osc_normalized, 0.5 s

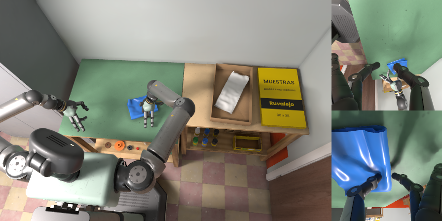R 540 -116 824, -19 36 -91, -92 -39 3, 22, tips 0 -21 145, 23 102 129, 0 19 147, -23 102 129. L 451 203 972, 16 -42 -89, 98 0 18, 30, tips 0 25 145, 23 -102 129, 0 -23 147, -23 -102 129. Base. Camera -48 -402 2150, 42 10 -90, 10 -99 -6

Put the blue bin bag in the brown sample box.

[0.043, 0.017, -0.003, 0.000, 0.000, 0.000, 0.94, 0.000, 0.041, 0.000, 0.000, 0.000, 0.000, 0.000, -0.048, 0.001, 0.000, 0.000, 0.000, 0.000, 0.000, 0.000, 0.000, 0.000, 0.000, 0.52, 0.000, 0.000, 0.000, 0.000, 0.000, 0.000, 0.000, 0.000, 0.000, 0.000, 0.000, 0.000, 0.000, 0.000, 0.000]
